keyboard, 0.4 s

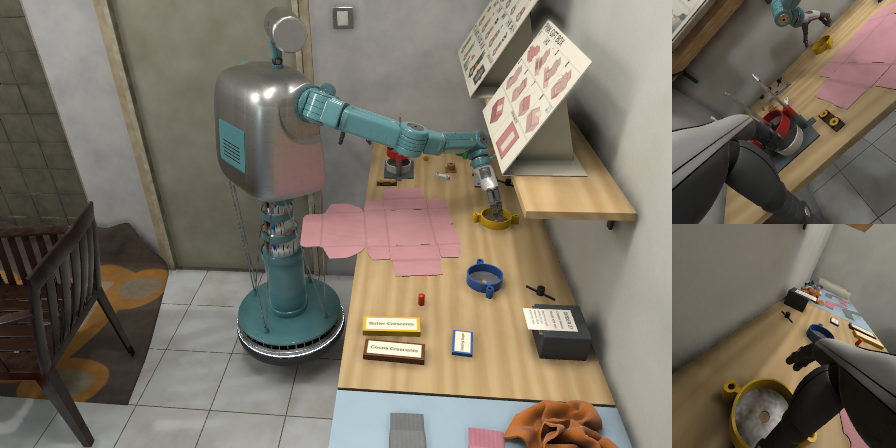R 499 918 1554, 32 94 -7, -16 -2 -99, 96, tips 15 -18 119, 22 112 121, 4 112 122. L 36 853 1986, 4 100 0, -99 4 12, 96, tips 15 12 123, 21 -106 124, 4 -106 125. Base. Camera 988, -2 53 85, 100 5 0

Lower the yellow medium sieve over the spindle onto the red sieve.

R> d1 f31 w1
